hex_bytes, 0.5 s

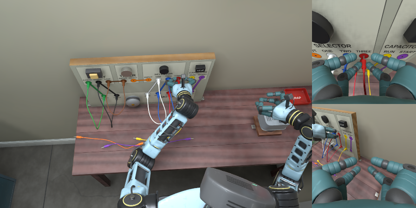R 431 856 467, -49 43 76, 84 0 55, 25, tips 19 -21 109, 19 21 110, -19 17 131, -19 -16 131. L 107 925 601, -5 47 88, 100 0 6, 25, tips 19 20 109, 19 -21 109, -19 -12 133, -19 12 132. Base. Camera 1996, 0 89 46, 100 0 0

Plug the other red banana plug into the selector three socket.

7FF7FF7FB800800800C658008008008008008008008008008008008008367FE85D800800800C62800800800800800800800800800800800800800800800
